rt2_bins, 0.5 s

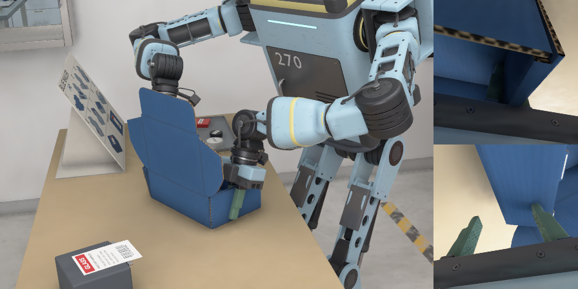R 498 -130 914, 39 30 -87, -1 95 32, 77. L 498 135 820, 36 1 -93, -2 100 0, 9. Base. Camera 1319 1111 1487, -59 -72 -36, -76 64 -5

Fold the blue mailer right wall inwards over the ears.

0 127 167 106 131 128 127 106 128 128 128 128 128 128 254 128 128 128
